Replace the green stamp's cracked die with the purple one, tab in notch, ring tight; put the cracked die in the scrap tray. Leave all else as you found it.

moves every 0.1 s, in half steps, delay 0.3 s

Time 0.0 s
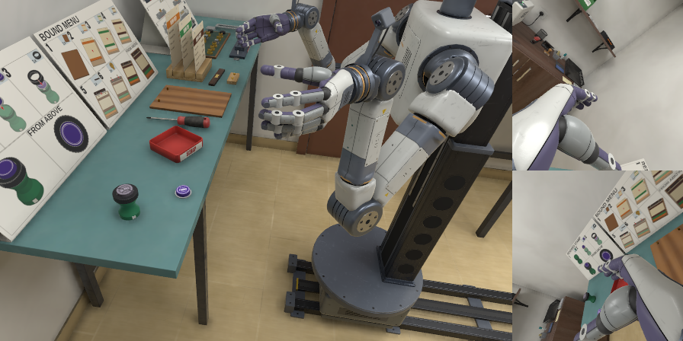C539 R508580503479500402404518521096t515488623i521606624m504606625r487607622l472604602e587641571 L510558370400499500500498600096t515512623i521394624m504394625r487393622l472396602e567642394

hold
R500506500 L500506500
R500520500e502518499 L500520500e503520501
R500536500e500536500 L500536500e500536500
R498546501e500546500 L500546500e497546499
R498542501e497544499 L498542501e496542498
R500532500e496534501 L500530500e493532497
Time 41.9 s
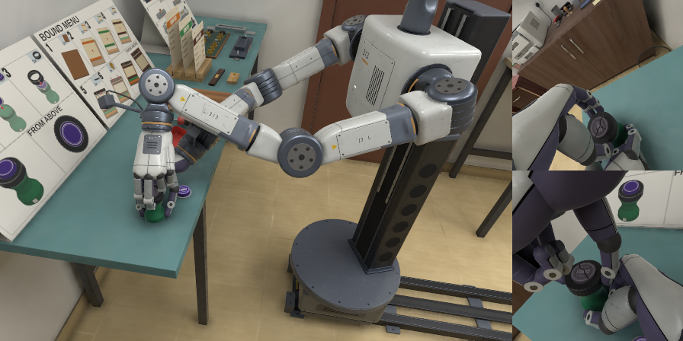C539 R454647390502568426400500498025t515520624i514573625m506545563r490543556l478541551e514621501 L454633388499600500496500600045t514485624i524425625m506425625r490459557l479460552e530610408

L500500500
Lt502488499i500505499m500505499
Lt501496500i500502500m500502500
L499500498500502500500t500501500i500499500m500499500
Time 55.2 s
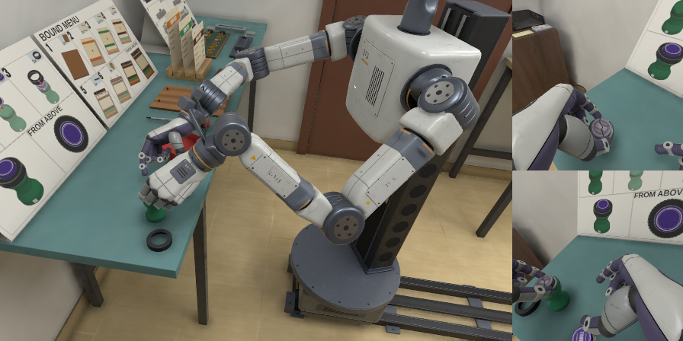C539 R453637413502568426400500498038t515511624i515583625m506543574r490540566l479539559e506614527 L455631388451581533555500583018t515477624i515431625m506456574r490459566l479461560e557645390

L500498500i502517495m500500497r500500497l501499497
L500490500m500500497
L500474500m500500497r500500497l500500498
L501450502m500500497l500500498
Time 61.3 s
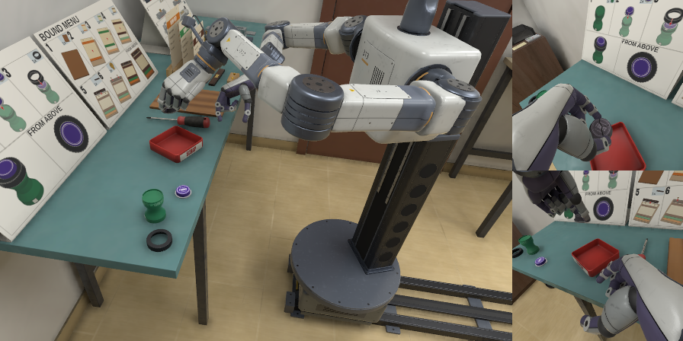C539 R493633473502570429400500498038t515511624i515583625m506543575r490540566l479539559e530610590 L454617453467591526562500578016t515476624i515433625m507455563r490458556l478458551e532579391

L498570501500514500500e506532491
L500552500500506500500
L500536500
L500520500
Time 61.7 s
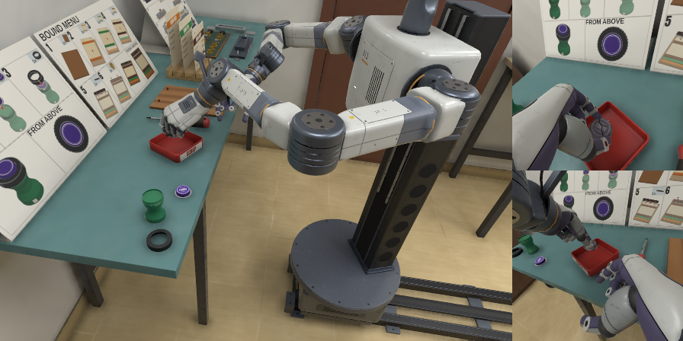C539 R493633473502570429400500497038t515511624i515583625m506543575r490540566l479539559e530609590 L455637454477591534582500557016t515476624i515433625m507455563r490458556l478458551e535591383

hold
hold
L500498500
hold
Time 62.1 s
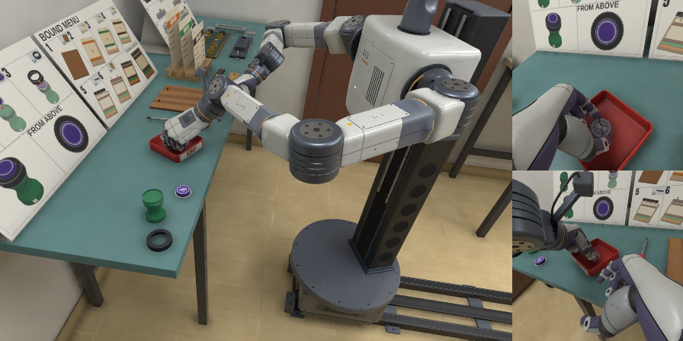C539 R493633473502570429400500497038t515511624i515583625m506543575r490540566l479539559e530609590 L455645454478591534584500554016t515476624i515433625m507455563r490458556l478458551e535595383

hold
Lt501487497i502512497r500499500
Lt500495499i500504499r500499500
Lt500501500i500499500r500501500
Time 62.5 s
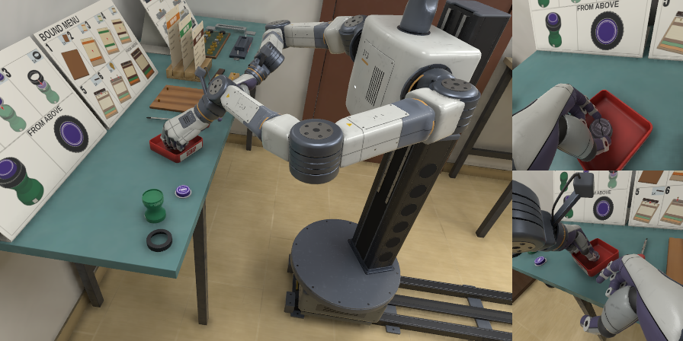C539 R493633473502570429400500497038t515511624i515583625m506543575r490540566l479539559e530609590 L455645454478591534584500554016t515476624i515433625m507455563r490458556l478458551e535595383

Lt500503500i500497500r500501500
Lt500505500i500496500
Lt500507500i500492500m500501505r500501504l500502504
Lt500505500i500494500m500502507l500501503
Lt500502500m500502508r500501507l501502506
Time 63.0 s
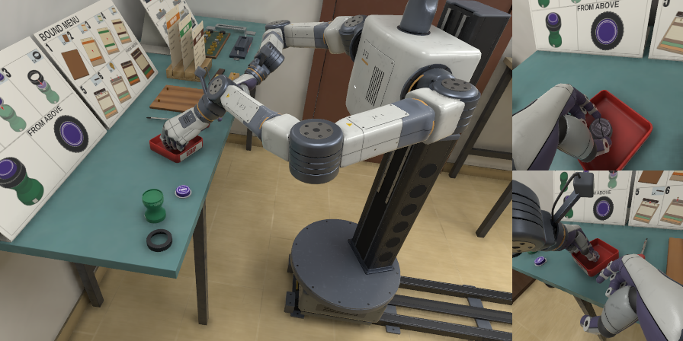C539 R493633473502570429400500497038t515511624i515583625m506543575r490540566l479539559e530609590 L454645454478591534584500554020t515478624i515430625m507455563r490458556l478458551e535595383

Lm500500506l500500503
Lm500499504r500500504l500500503
L500496500r500500502l500500502
L500480500500502500500r500500502
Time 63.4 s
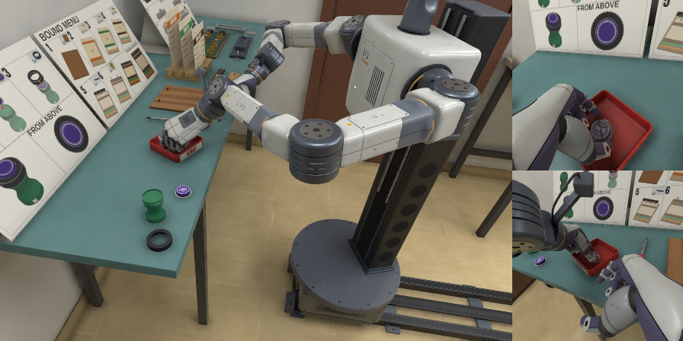C539 R493633473502570429400500497038t515511624i515583625m506543575r490540566l479539559e530609590 L454645454478591534584500554027t515483624i515424625m507458571r490460562l478460556e535595383

L501464494500506500500
L505456475497524499500m500500501l501500501
L509462453492544496500
L511472437491558497500l500501501e539474433
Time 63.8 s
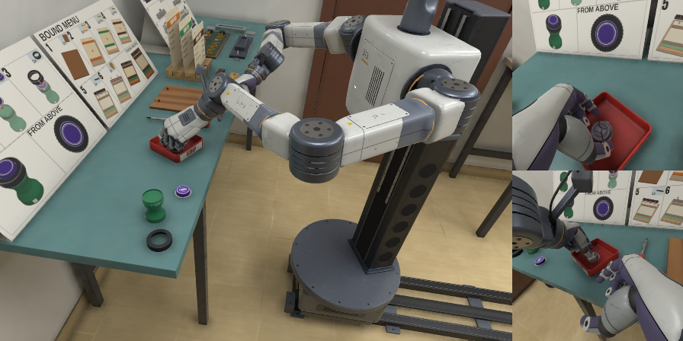C539 R493633473502570429400500497038t515511624i515583625m506543575r490540566l479539559e530609590 L454642454478591535584500554028t515483624i515424625m507456573r490460565l478460558e535594383

L512486432489564498500e541478436
L512494432487568499500
L513498433487568499500
L514500432488568501500
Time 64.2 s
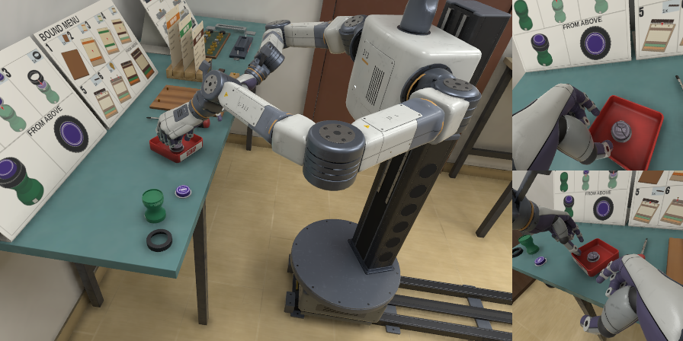C539 R493633473502570429400500497038t515511624i515583625m506543575r490540566l479539559e530609590 L457635444491593535597500524028t515483624i515423625m507456574r490460566l479461559e540590373

L514502432488568503500
L514502432487570506500
L517502436489568505500
L517506436490568507500
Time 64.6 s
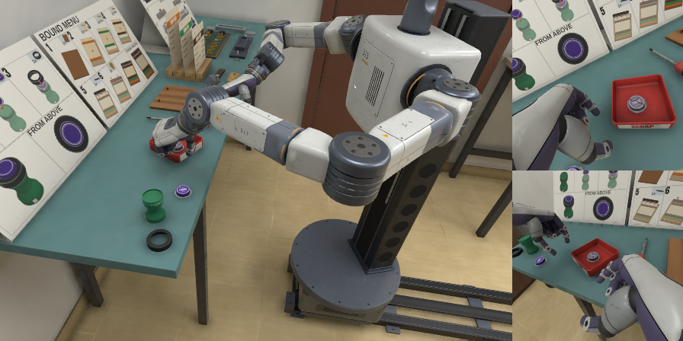C539 R493633473502570429400500497038t515511624i515583625m506543575r490540566l479539559e530609590 L460635430506596527597500477028t515483624i515423625m507456574r490460566l478461560e548589363

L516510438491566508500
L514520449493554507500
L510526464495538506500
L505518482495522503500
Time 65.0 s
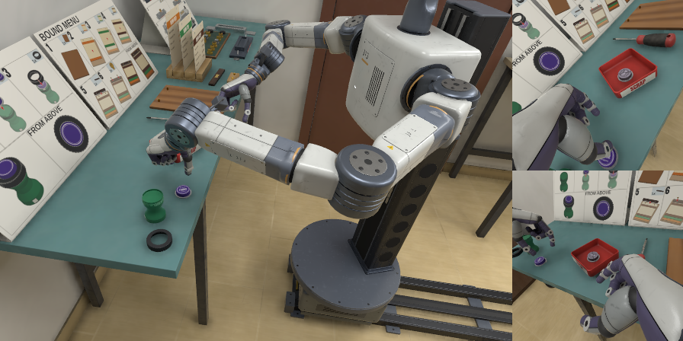C539 R493633473502570429400500497038t515511624i515583625m506543575r490540566l479539559e530609590 L464636416512598515575501434028t515483624i515423625m507456574r490460566l478461560e550593361

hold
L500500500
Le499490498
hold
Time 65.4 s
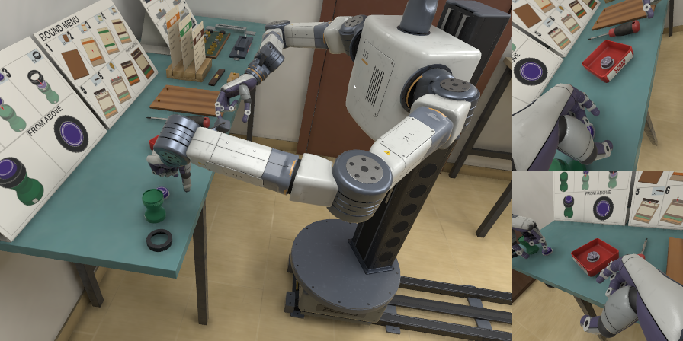C539 R493633473502570429400500497038t515511624i515583625m506543575r490540566l479539559e530609590 L466640409511599509557501418028t515483624i515423625m507456574r490460566l478461560e550597362

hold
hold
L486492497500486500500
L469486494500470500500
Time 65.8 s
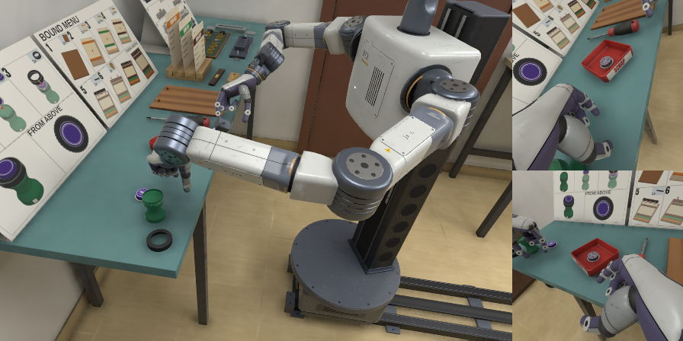C539 R493633473502570429400500497038t515511624i515583625m506543575r490540566l479539559e530610590 L466640409511599508557500418028t515483624i515423625m507456574r490460566l478461560e550596362

L456488491500454500500
L447498490500446500500
L443506488500442500500
L444512489500444500500
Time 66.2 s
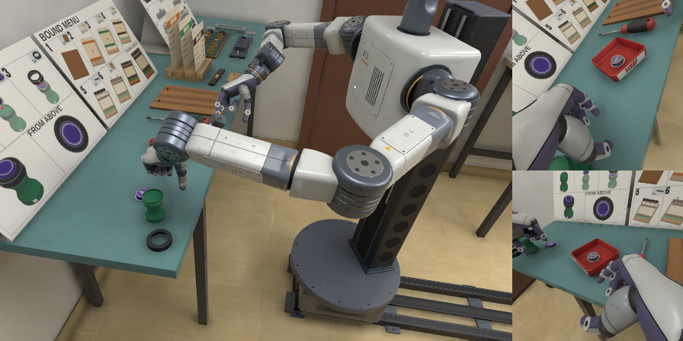C539 R493633473502570429400500497038t515511624i515583625m506543575r490540566l479539559e530610590 L462638408510599510568500427028t515483624i515423625m507456574r490460566l478461560e550595362

L457524493500454500500
L471536496498468501500
L485538496498484501500e499506506
L494530499501494502500e501508502
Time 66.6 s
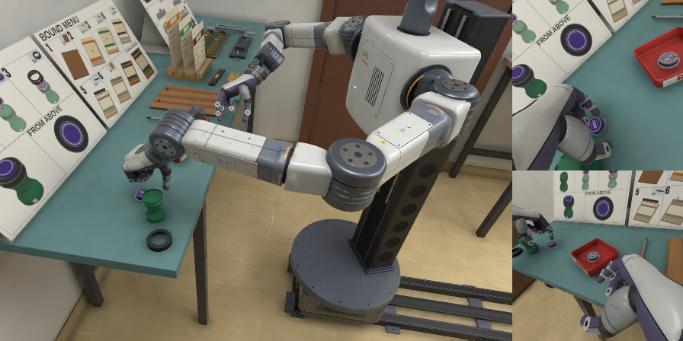C539 R493633473502570429400500497038t515511624i515583625m506543575r490540566l479539559e530610590 L450639406506599513591500459028t515483624i515423625m507456574r490460566l478461560e547593364

L500518500e503502498
Le503506498
hold
hold
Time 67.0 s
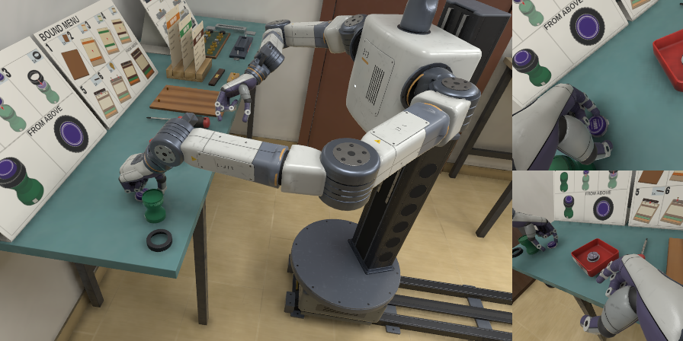C539 R493633473502570429400500497038t515511624i515583625m506543575r490540566l479539559e530609590 L447646406504599514595501470028t515483624i515424625m507456574r490460566l478461560e546594366

hold
L500484500
L500470500497502499500
L500464500
